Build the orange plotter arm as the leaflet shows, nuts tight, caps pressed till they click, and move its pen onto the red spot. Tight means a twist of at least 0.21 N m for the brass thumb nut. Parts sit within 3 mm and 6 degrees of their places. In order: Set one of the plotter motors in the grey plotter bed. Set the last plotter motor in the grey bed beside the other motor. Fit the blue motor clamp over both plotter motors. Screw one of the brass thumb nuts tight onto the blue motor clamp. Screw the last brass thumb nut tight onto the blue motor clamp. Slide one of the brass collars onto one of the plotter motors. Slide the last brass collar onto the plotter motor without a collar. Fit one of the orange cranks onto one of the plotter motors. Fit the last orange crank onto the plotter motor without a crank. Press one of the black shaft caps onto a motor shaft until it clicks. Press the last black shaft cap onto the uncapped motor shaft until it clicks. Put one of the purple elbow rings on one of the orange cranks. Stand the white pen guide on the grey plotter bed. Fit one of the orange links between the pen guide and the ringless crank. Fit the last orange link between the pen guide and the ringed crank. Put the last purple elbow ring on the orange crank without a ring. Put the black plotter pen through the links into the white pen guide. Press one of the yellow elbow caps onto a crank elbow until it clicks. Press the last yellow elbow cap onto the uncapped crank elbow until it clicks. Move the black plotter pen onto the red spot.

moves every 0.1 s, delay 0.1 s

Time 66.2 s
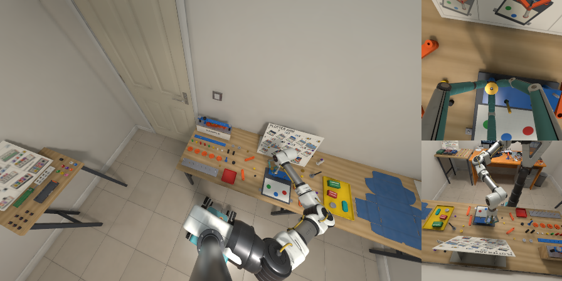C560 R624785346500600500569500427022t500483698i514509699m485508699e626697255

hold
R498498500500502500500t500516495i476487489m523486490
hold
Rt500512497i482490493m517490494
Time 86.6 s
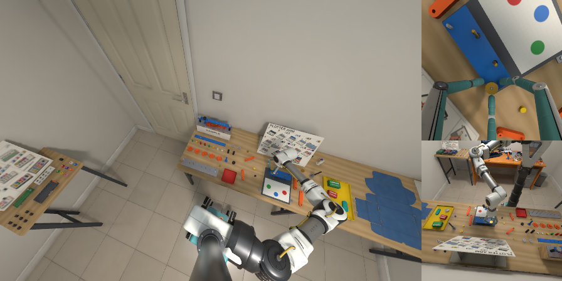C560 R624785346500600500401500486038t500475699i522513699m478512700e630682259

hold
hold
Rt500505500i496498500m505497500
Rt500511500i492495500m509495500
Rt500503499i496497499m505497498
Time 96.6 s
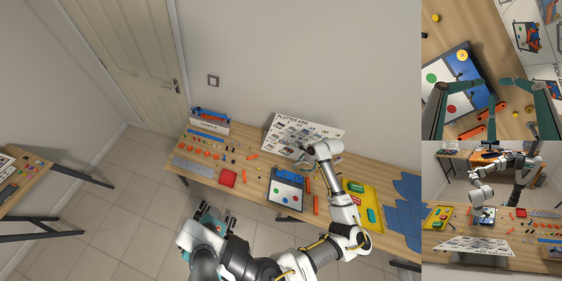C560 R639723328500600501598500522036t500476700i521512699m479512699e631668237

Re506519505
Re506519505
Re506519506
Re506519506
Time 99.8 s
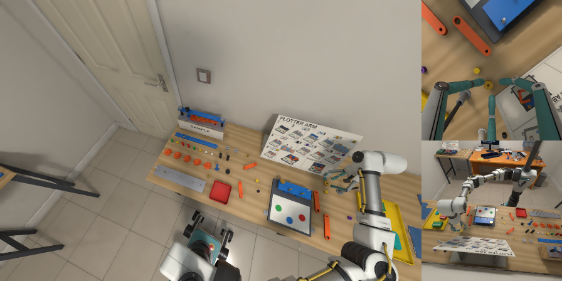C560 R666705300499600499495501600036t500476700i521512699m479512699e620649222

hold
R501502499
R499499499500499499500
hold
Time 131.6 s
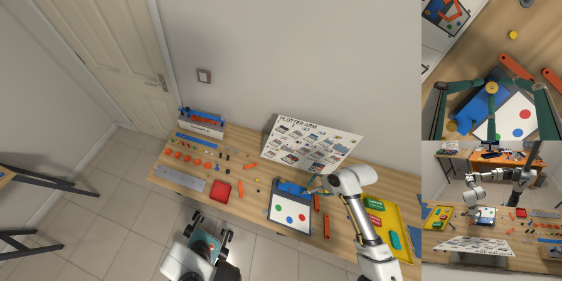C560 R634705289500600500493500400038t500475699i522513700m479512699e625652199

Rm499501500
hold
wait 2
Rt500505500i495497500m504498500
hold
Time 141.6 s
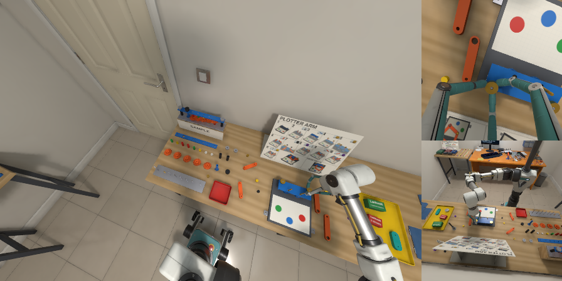C560 R633706288500600500419500558022t500483698i516507698m487509698e625651198

R498497499500567499500e499499501
R498497499500567499500
R498497500500567500500
R498498500500567500500e500499501
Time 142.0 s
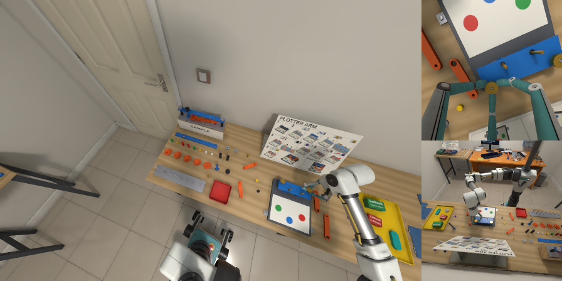C560 R633706289500600499480501598022t500483698i515508699m486509698e625652199

R498498500500567500500i472487488m524483489
R498497500500567500500
R498497500500567500500
R498497500500567500500e500499500
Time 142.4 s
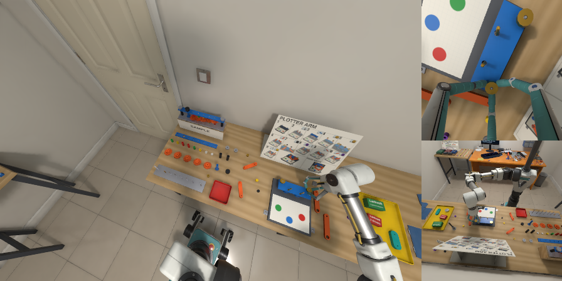C560 R633706289500600499552501586022t500483698i515508698m486508698e625651199

R498497500500567500500
R498497500500567500500
R498497500500567500500
R498497500500566500500i473485488m526485488e500499499
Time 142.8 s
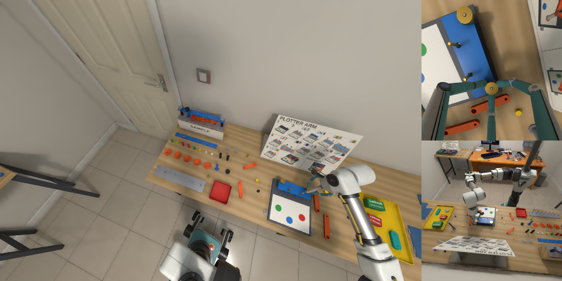C560 R633706289499600500596501528022t500483698i514509698m485508698e625651199

R498497500500563500500
R498497500500558500500
R498497500500550500500
R499497500500542499500t500518494i471488487m523480488
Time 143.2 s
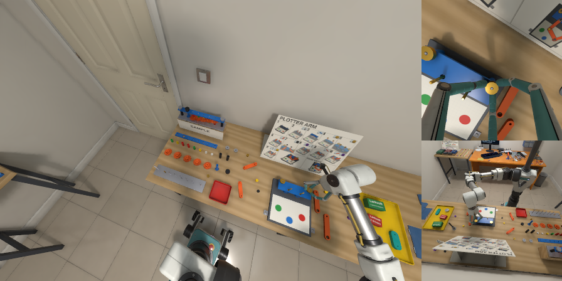C560 R633706289499600500591501458022t500483698i516507699m487511698e625651198

R499498500500534499500i469490487m522478488
R499498500500527500500
R499497500500517500500i468492487m521476488
R499497500500509500500
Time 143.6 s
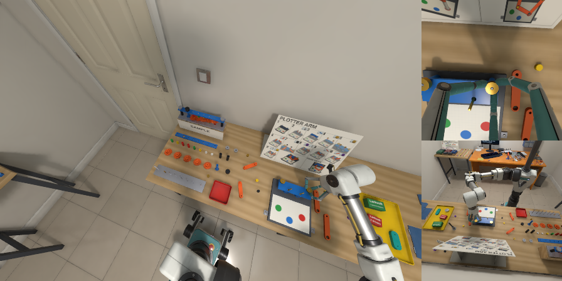C560 R633706289500600500566501425022t500483698i516505698m488513698e625651198

Ri469496488m520474488
hold
R497498499i469497488m519472487
hold
R497498499500504500500i468498488m519470487e500498500
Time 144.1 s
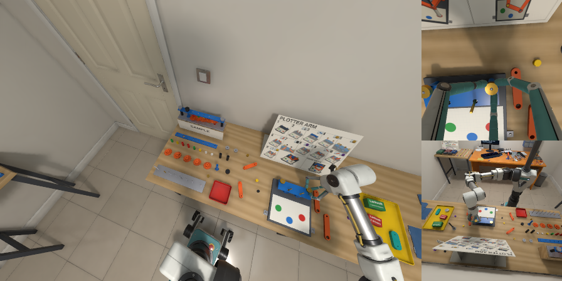C560 R633706289500600500560501420021t500483698i515504698m487513698e625651198

R497497499500510500500e500497501
R497497499500513500500i467500488m518469487
hold
Ri467501488m518468487
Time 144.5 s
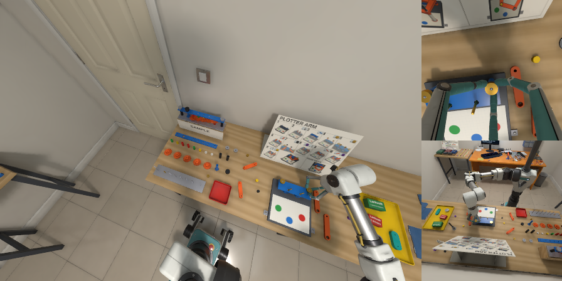C560 R633706289500600500553501415021t500483698i515505698m487512698e625650198

hold
Rt501518494m518467486
R497498499500501500500
Rt500514496i478494492m518480491
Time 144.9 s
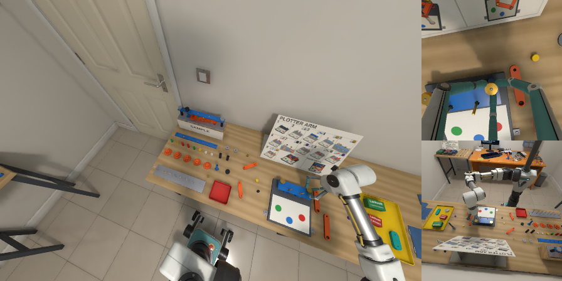C560 R633706289500600500551501414021t500483698i514506698m486511699e625650198

R497497499t500505499i492500498m505492498
Rt500499500i501500500m500501500
Ri501501500m498500500
Rt500498500i500501500m498500500
Rt500498500i500502500m497500500
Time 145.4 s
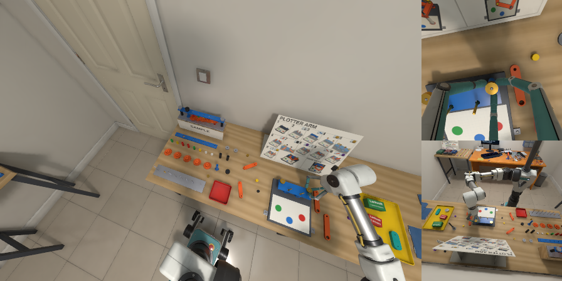C560 R633706289499600500550501413026t500481698i517506699m486514699e625650198

hold
Ri500502499
Rt500501500i499501499
Ri499501499
Ri499500500
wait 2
R498486501
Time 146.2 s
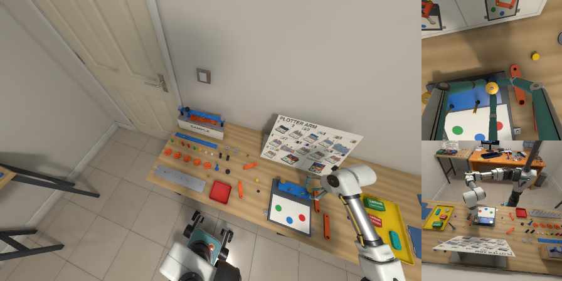C560 R633706289499600500550501413029t500480698i518508698m483514699e625650198

R494473504500499500500
R482462513500494500500
R467460523500489500500t500498500i502502500m498500500
R450469536500483499500t500497501i503503501m497499501e493486540
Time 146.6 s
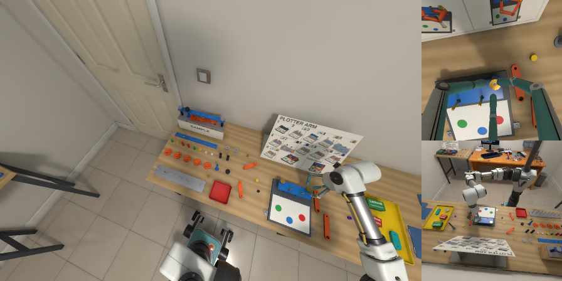C560 R631698291499600501553501415029t500480698i518508698m483514699e625648200

R438482546500478499500t500497501m497499500e489479548
R430494552500475499500t500497501i502502501m498499500e486482552
R427501554500473500500e483487556
R426505555500473500500e479494560
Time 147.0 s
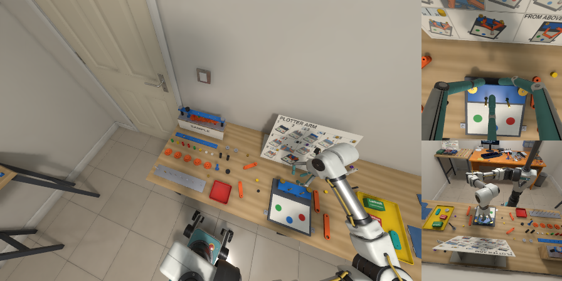C560 R612693306500600500571500430035t500476699i521511699m479513699e622642215

R426506554500473500500
R426506554501473500500
R426506554501472500500
R427509554501472500500e462503562
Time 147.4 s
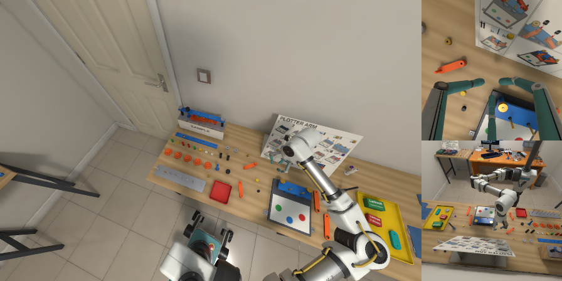C560 R586695326500600500591500458036t500476699i521512700m479512699e612641240

R429513553500473500500e458504559
R437520546500473500500e461508550
R447527538501474500500
R461529527501478500500
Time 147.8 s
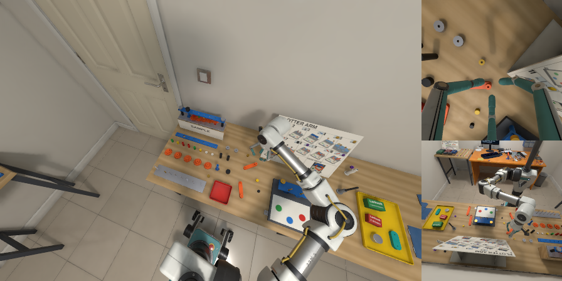C560 R567700340500600499599500484036t500476699i521512700m479512699e602641254

R474527518501483500500
R485518509501489500500
R493509504
hold
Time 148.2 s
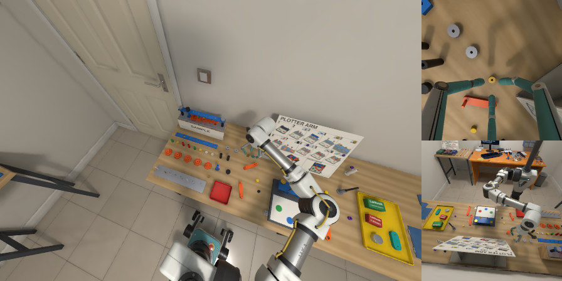C560 R559708346500600500600500503036t500476699i521512700m479512699e595646261

hold
hold
hold
R499505500i499500500m500499500
R499511500t500505499i493497498m506496499
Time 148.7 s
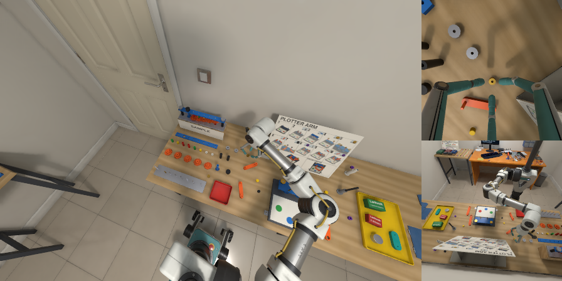C560 R559709346500600501600500504036t500476699i521512700m479512699e595646261

R500518501499500501500t500502500i498499500m501499500
R500519501t500502499i497498499m503499499
R499518500t500507499i492495498m508495498
R498514500t500501500i498499500m502499500
